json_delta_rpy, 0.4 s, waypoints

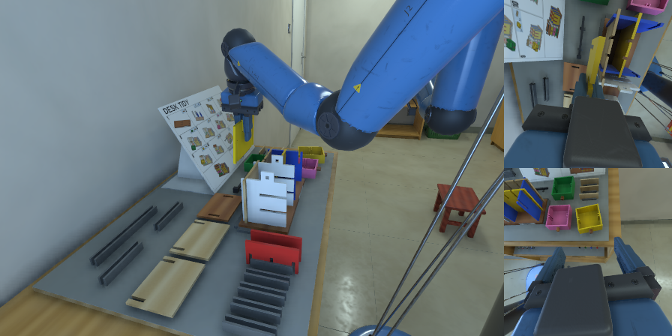R 304 -473 1000, 72 26 -64, 34 -94 1, 94. L 549 -49 1033, 9 -18 -98, -99 -15 -6, 10. Base. Camera 188 583 1267, 43 -80 -42, -89 -46 -4

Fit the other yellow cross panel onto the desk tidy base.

{"right": {"position": {"x": -0.3, "y": 0.1, "z": 0.4}}, "left": {"position": {"x": -62.1, "y": -74.5, "z": 3.0}, "rotation": {"roll": 0.5, "pitch": 3.3, "yaw": 1.5}, "grip": 0.00}, "base": {"forward": -0.3, "left": -0.2, "turn_left": -0.1}}
